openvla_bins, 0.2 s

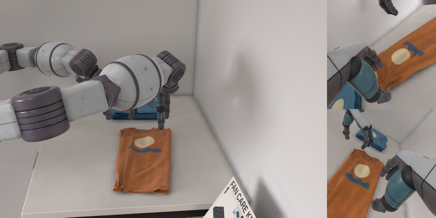R -6 34 1484, -2 92 38, 4 -38 92, 71, tips 21 13 153, 30 104 154, 6 104 155. L -175 23 1700, 10 92 39, -99 7 7, 71, tips 21 -12 153, 30 -104 154, 5 -104 154. Base. Camera 775, 3 -92 -39

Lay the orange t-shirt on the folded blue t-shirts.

128 130 130 128 128 128 153 128 128 128 128 128 128 128 128 128 129 130 122 127 137 131 154 128 128 128 128 128 128 128 128 128 128 128 128
